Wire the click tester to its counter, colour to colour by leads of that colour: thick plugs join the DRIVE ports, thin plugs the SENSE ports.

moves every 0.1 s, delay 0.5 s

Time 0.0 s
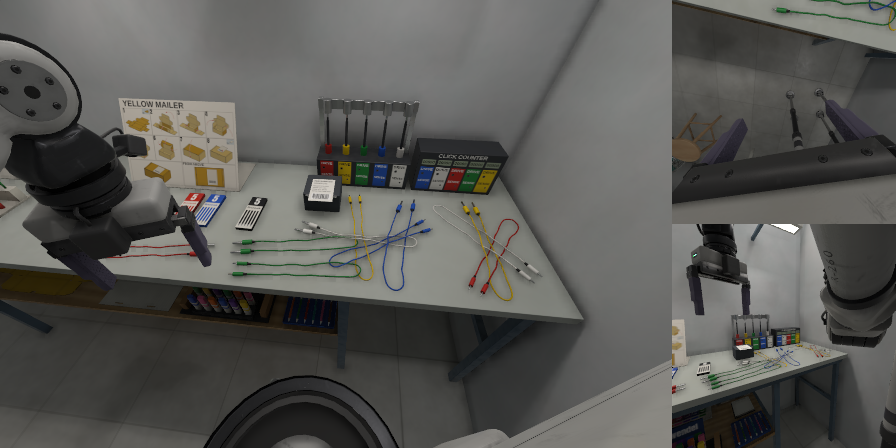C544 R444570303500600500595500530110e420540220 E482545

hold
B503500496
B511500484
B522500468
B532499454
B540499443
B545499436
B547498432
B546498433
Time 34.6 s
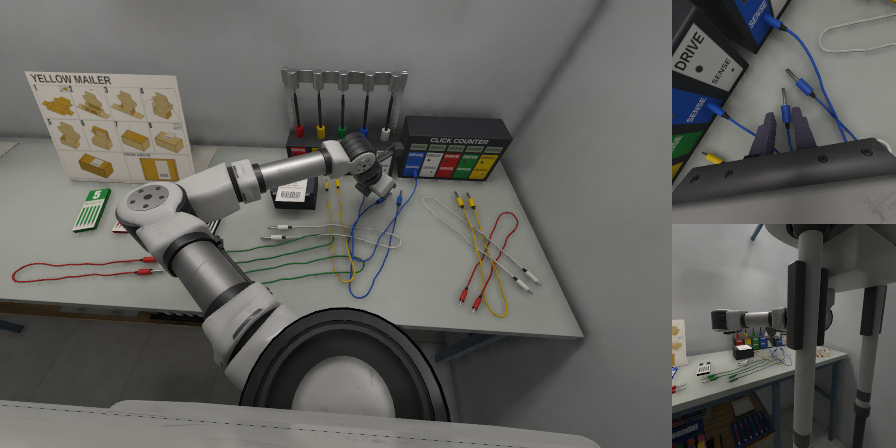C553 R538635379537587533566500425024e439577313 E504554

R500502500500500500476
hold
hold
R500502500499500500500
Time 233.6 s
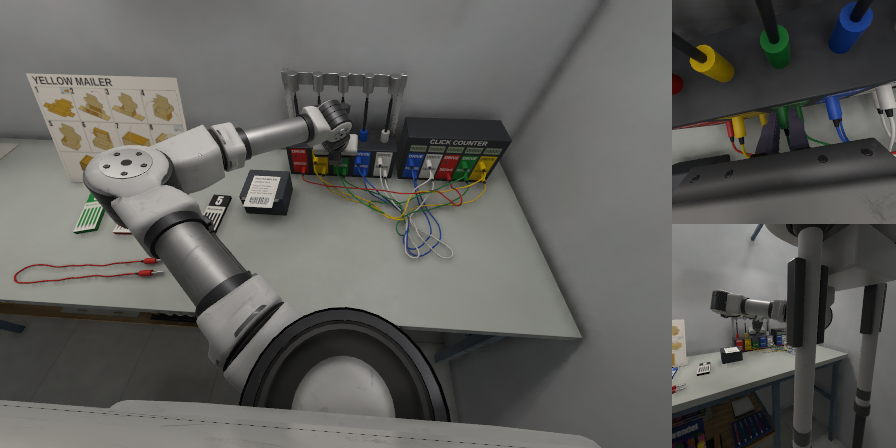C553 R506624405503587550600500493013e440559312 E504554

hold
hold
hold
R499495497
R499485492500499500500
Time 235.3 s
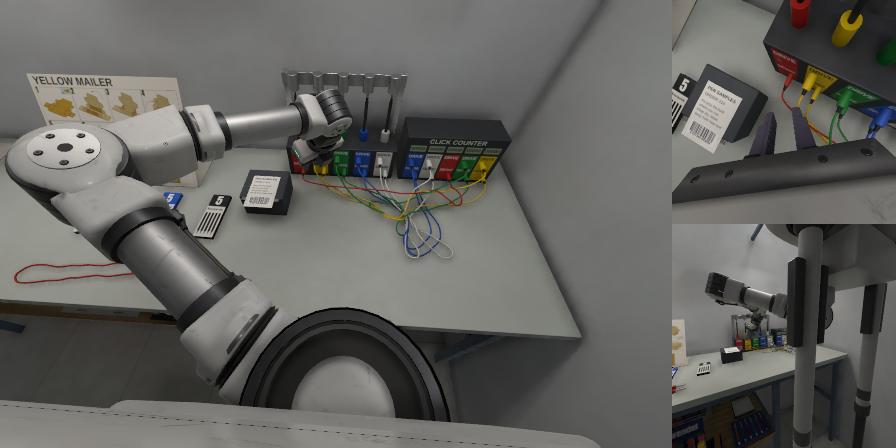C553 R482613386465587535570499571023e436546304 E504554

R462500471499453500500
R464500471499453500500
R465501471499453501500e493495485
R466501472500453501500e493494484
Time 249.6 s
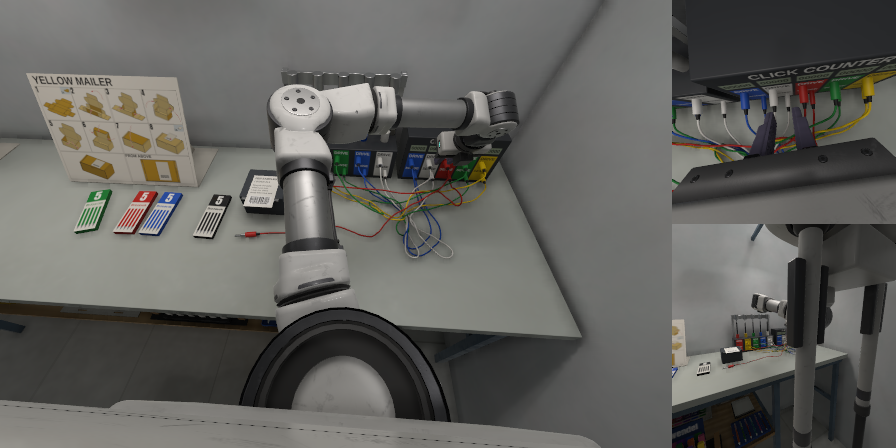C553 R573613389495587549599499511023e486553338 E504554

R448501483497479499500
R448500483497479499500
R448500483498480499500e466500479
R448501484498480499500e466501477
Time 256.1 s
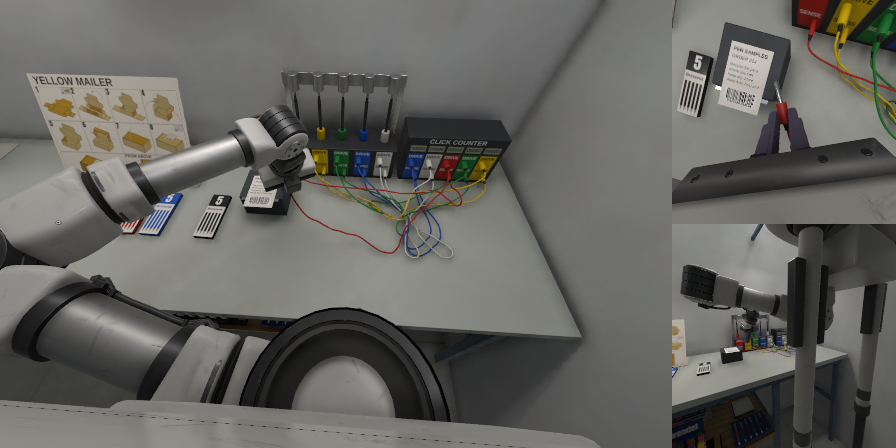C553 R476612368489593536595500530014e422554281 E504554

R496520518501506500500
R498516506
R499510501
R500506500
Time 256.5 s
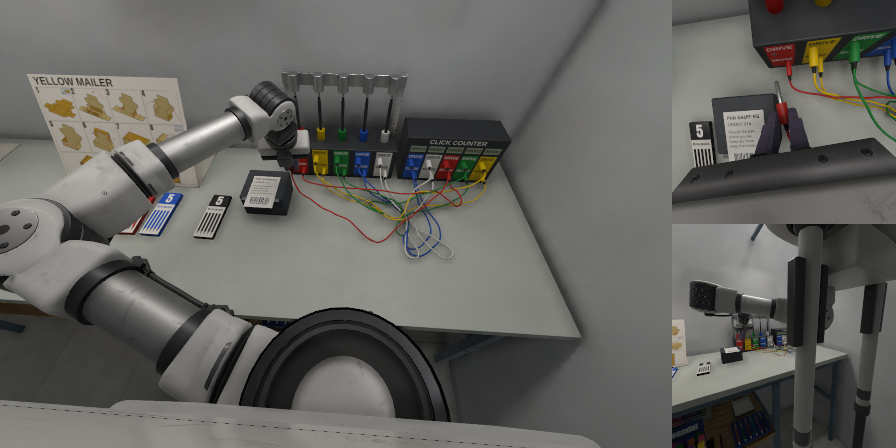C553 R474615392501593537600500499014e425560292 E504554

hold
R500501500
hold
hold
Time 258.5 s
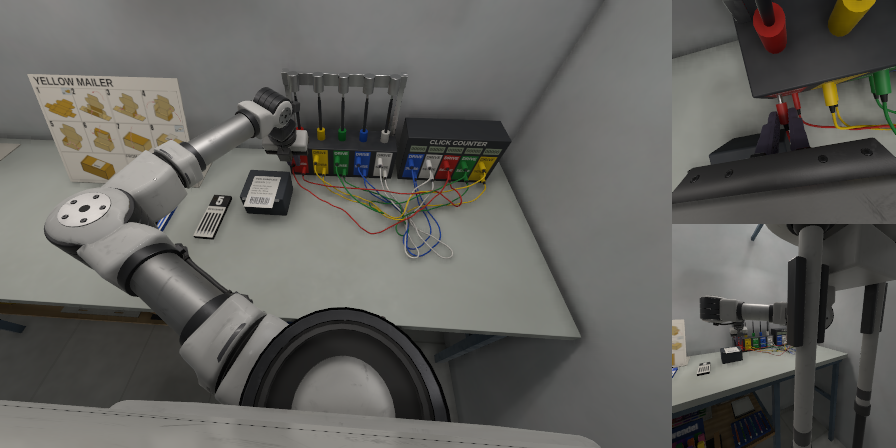C552 R473624404503594535600500493014e431566303 E504554

hold
hold
R501500505502500500500
R500500500501500500500
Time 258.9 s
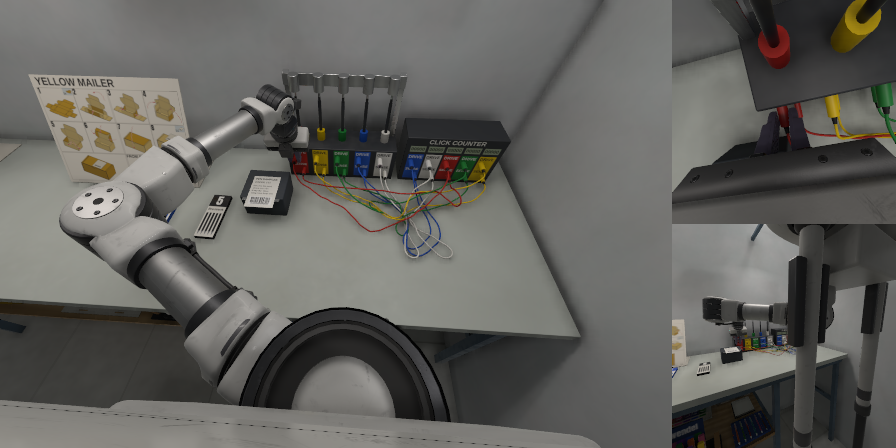C552 R474624407503593537600500493015e432567305 E504554

R500500499
hold
hold
R501500500500500500510
R500500500500500500509
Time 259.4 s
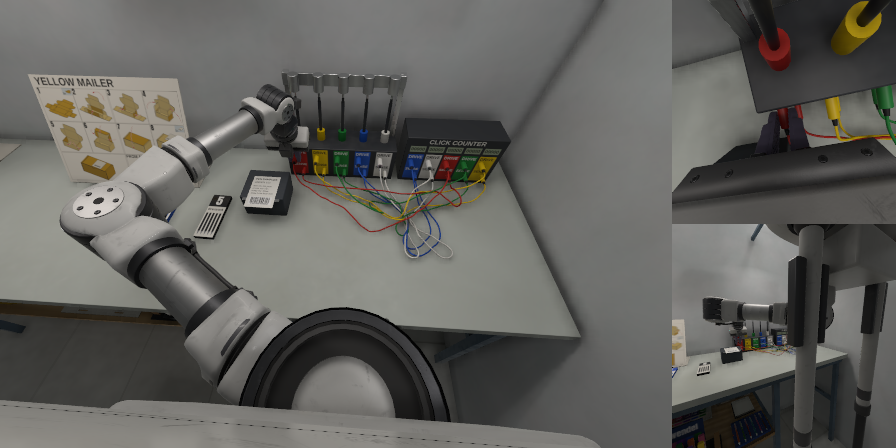C553 R474624407502593537600500493014e432566304 E504554

hold
R500500499
hold
hold
R500495498
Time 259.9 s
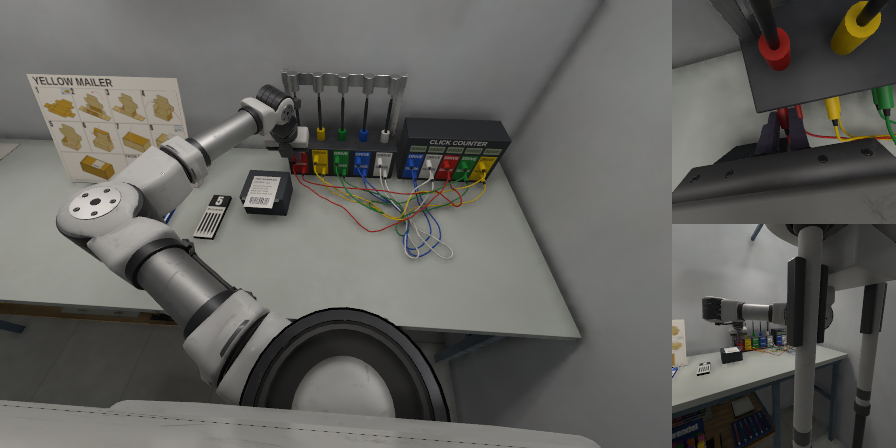C553 R474624407502593537600500493017e431566304 E504554

R499486493
R494479487499494500500
R486476482497485499500
R479482481495478499523
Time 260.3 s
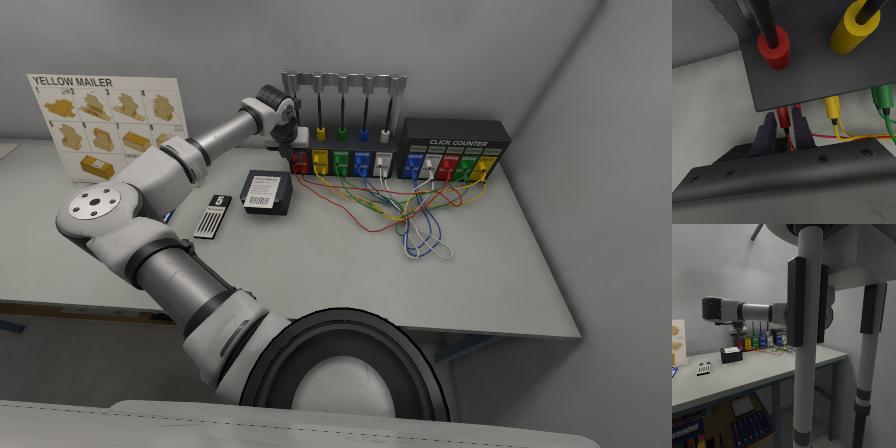C553 R474624407502593537600500493023e431566303 E504554

R475492485494473499500e499490495
R473499488493470498500
R473501489493469498500
R473501488494469498500
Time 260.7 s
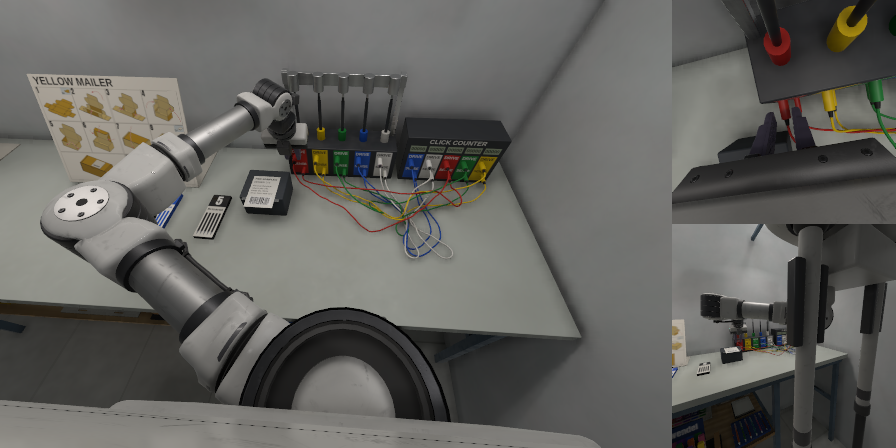C553 R472618403500593536600500500023e429561300 E504554

R474501488495469497500
R474501489495469496500
R475501489496469495500
R475501489497469495500
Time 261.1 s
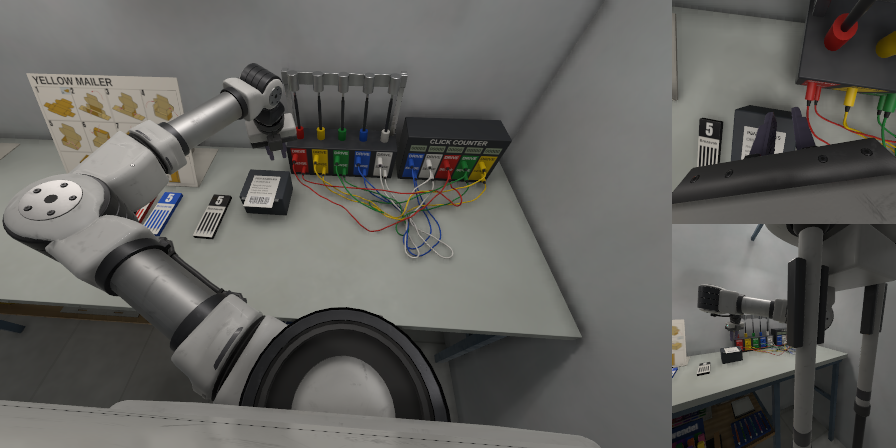C553 R461614396489596525592499540029e429556298 E504554

R475501489497469494500
R475503489497470494500
R475507489498472495500
R479511490499479496500
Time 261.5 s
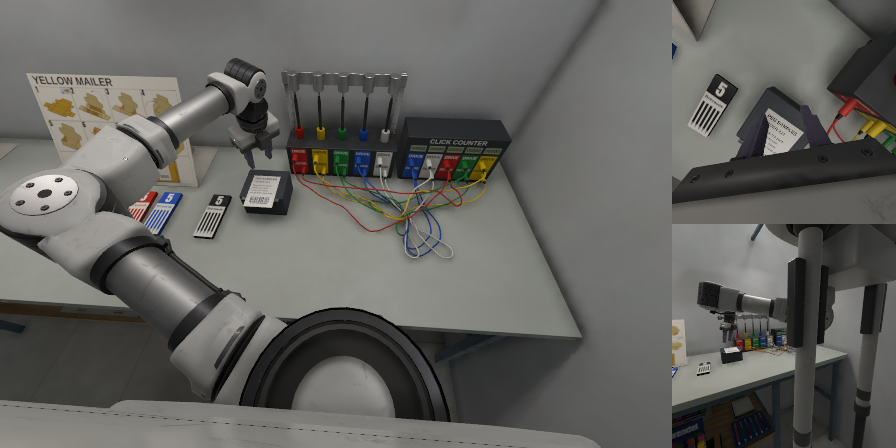C553 R449614391485598512563500578046e429555297 E504554

R486513494500490498500
R492511497500497500500
R497506499
R499503500500500500500
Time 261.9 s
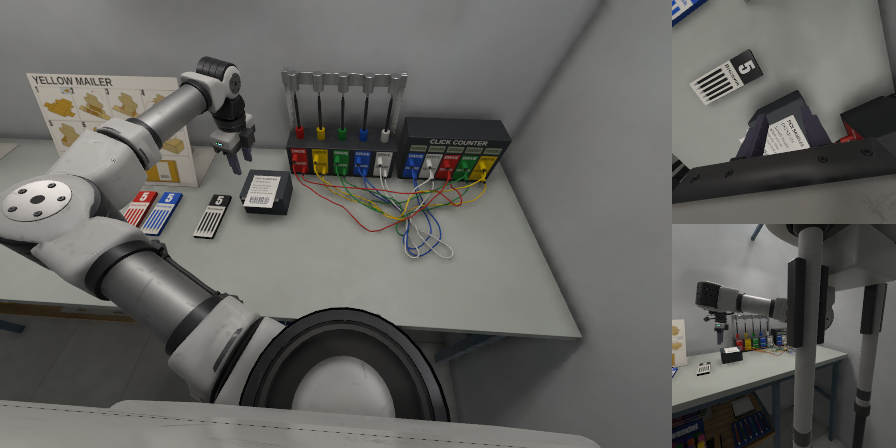C553 R438615386491600502522500598046e427557295 E504554

R500501500
hold
hold
hold
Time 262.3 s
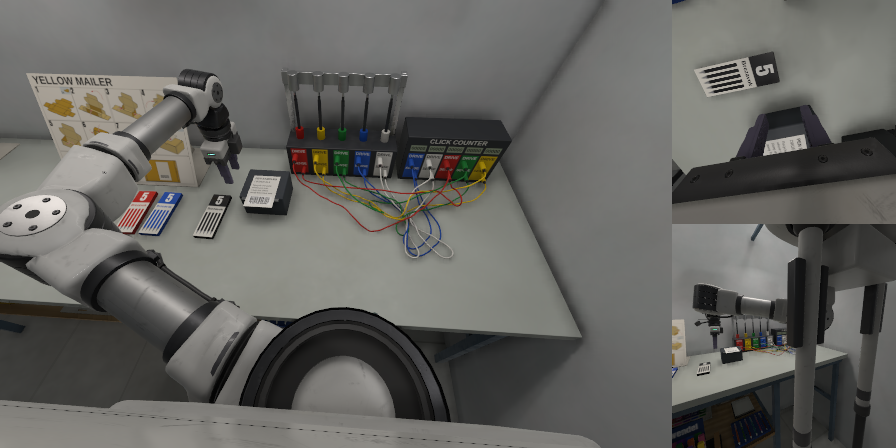C553 R433620384493600501507500600046e426559293 E504554

hold
R500509500
R500517500
R500522500
R501522500
R501523500
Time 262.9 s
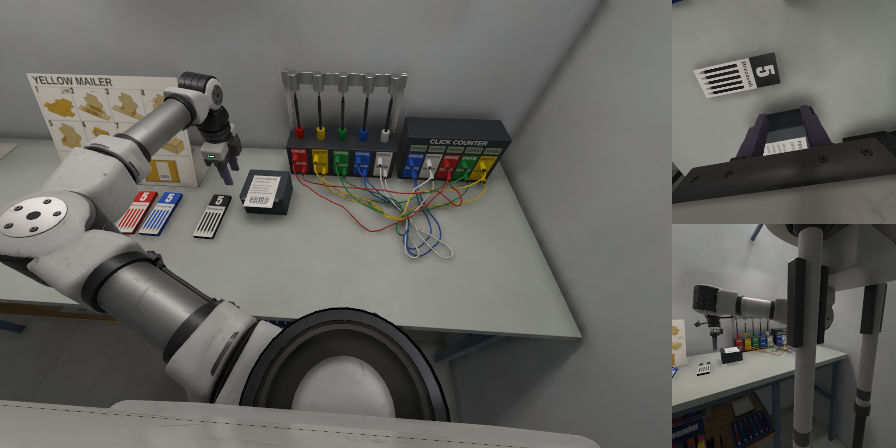C553 R433620384493600501507500600046e426559293 E504554

R501522500
R503518500
R506513500
R510507499
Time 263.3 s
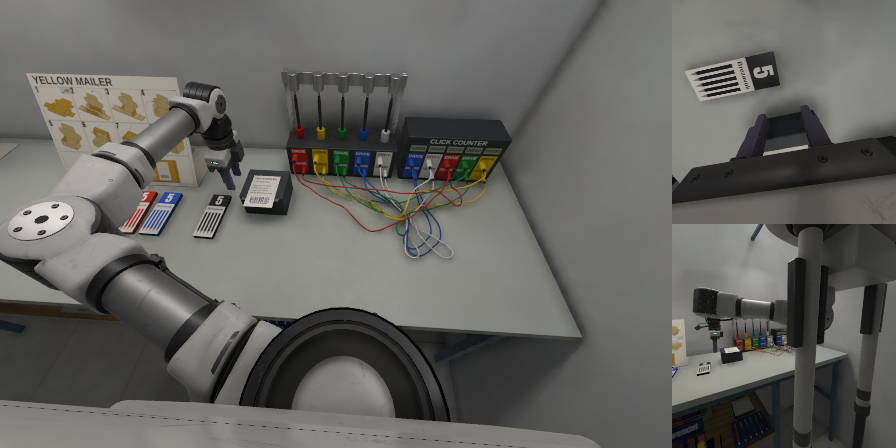C553 R433628384493600500507500600046e425563293 E504554

R512502498
R513500498
R516500499500500499500
R520500499
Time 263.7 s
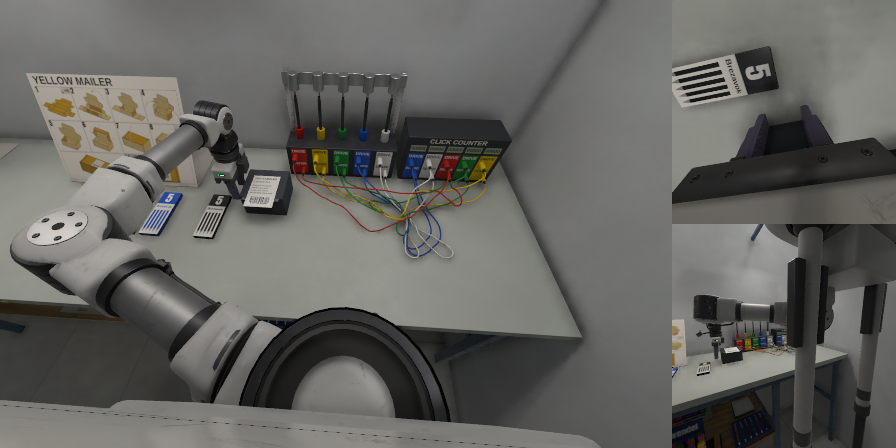C553 R434636384493600500507500600046e425567294 E504554

R523500499
R524501499
R526503499
R528504499
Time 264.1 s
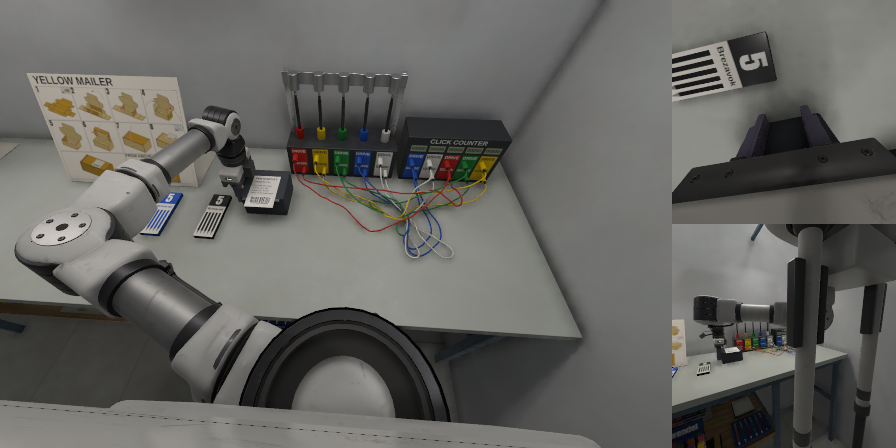C553 R437637383493600501507500600046e426567294 E504554

R529506499
R529505500
R528505499
R520502500
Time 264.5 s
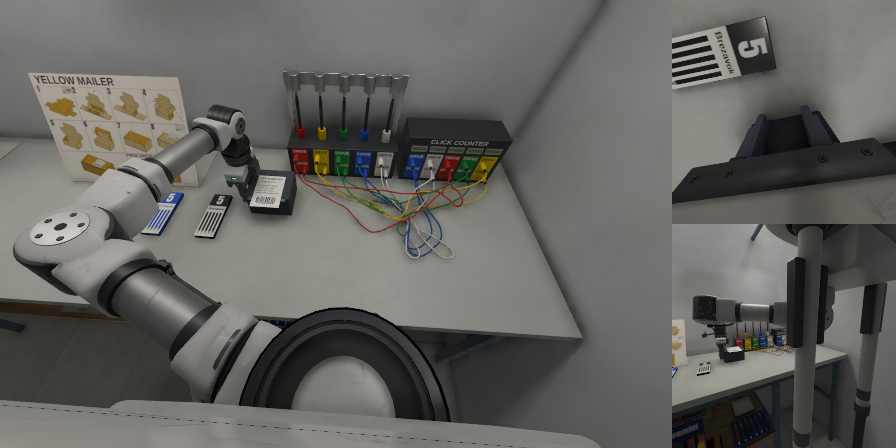C553 R442636382494600501506499600047e426567294 E504554

R510496501
R504485501
R502475500
R502470500e501488500
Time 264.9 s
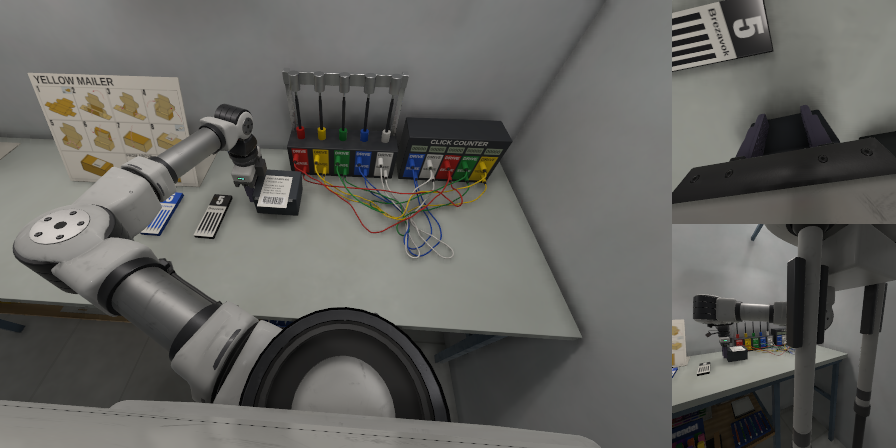C553 R447636382495600501506499600047e426566295 E504554

R503469500
R501476500
R500483500
R499491501
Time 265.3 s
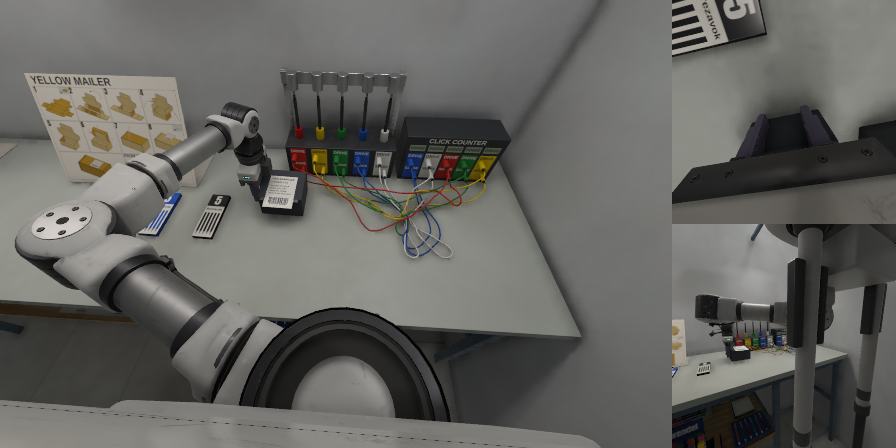C553 R449633382494600500507500600046e426563295 E504554

hold
R500500500
hold
R500498499
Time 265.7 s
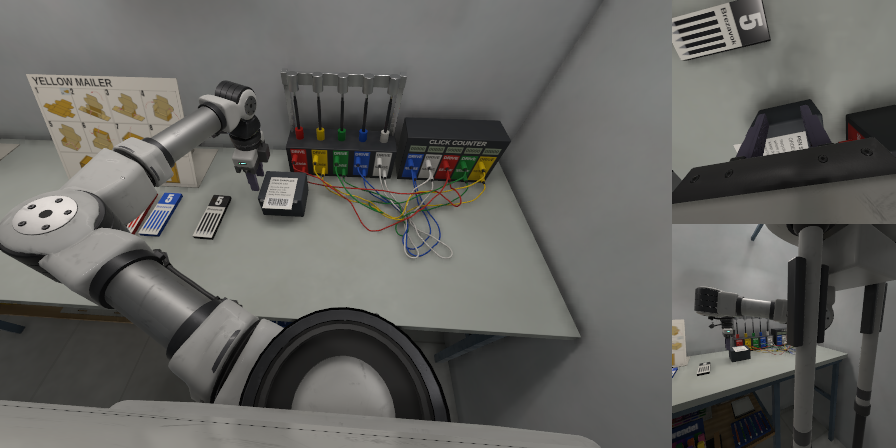C553 R450621382493600501507500600046e427559295 E504554

R499489495
R499479489
R498470478
R498465467500500500534
R497468459
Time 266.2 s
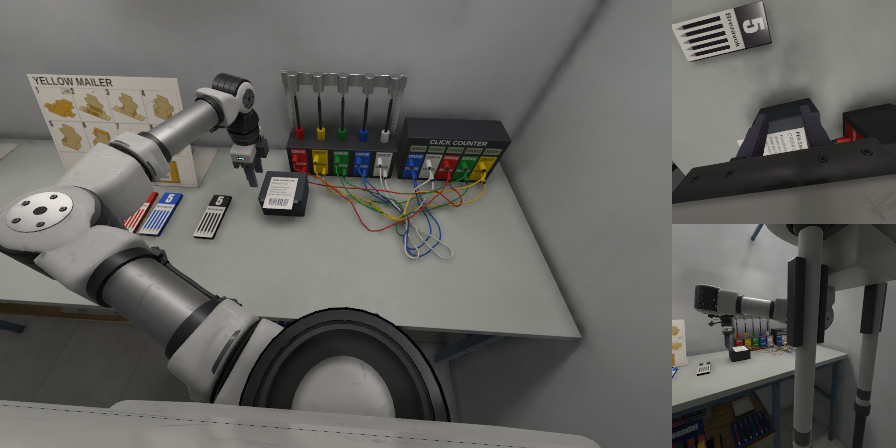C553 R450620382493600501507500600046e427559294 E504554

R498475458
R498483466
R499490477499500500500
R499495488
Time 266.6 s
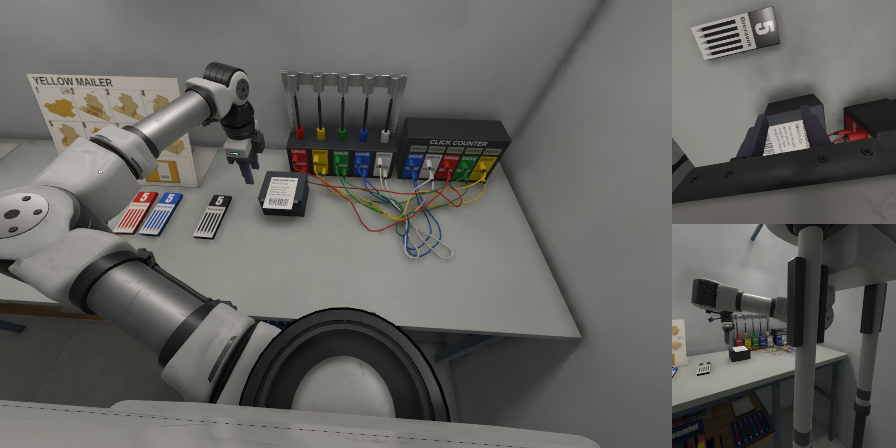C553 R449610375493600501507500600046e424552286 E504554

R500498495
R500499499
hold
R500500500
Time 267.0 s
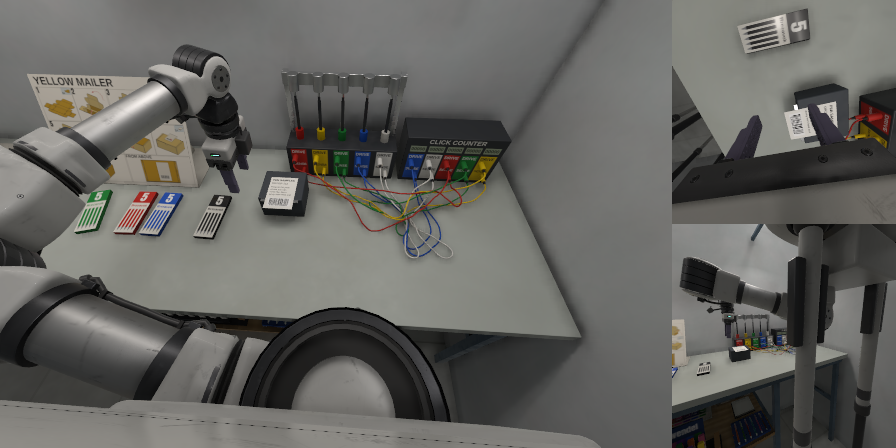C553 R448600359493600501507499600079e421547272 E504554

hold
hold
hold
hold
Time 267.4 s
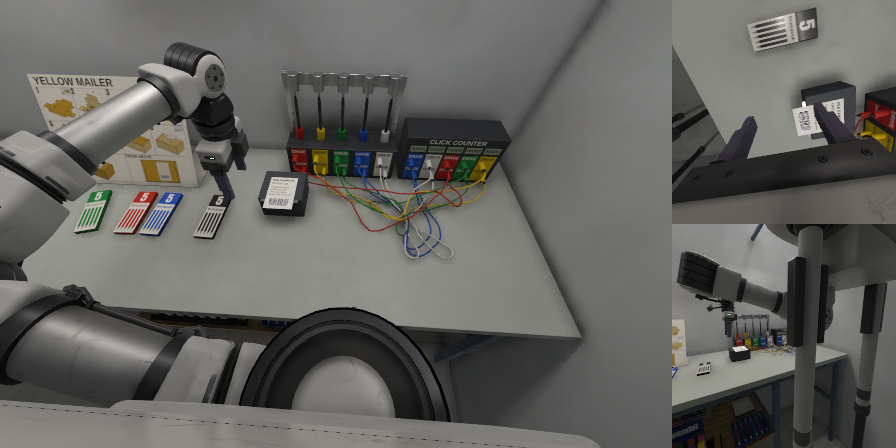C553 R448599357493600501507500600080e421547271 E504554

hold
hold
hold
hold
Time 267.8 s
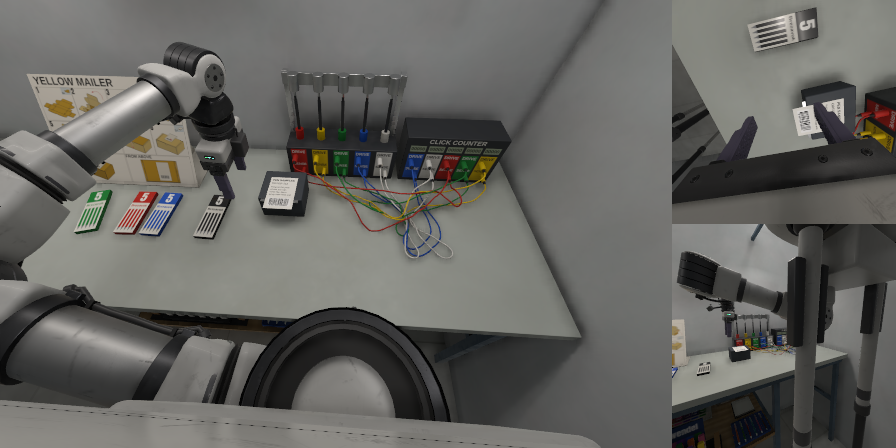C553 R448599357493600500507500600080e421547271 E504554

hold
hold
hold
hold
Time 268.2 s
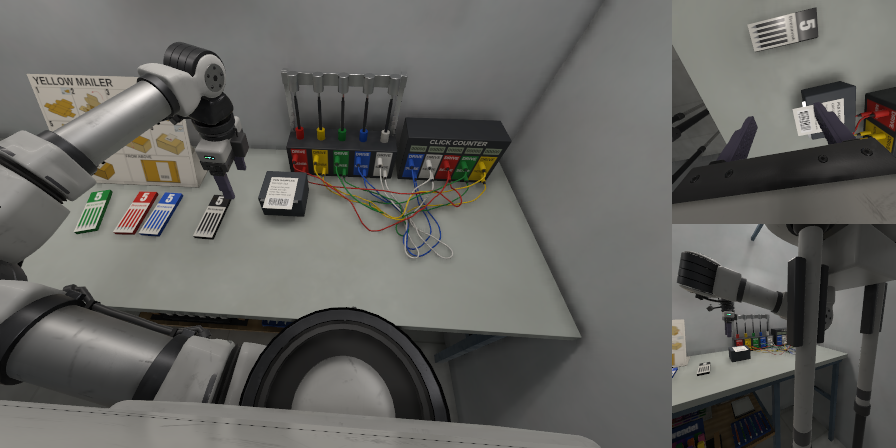C553 R448599357493600500507500600080e421547271 E504554

done
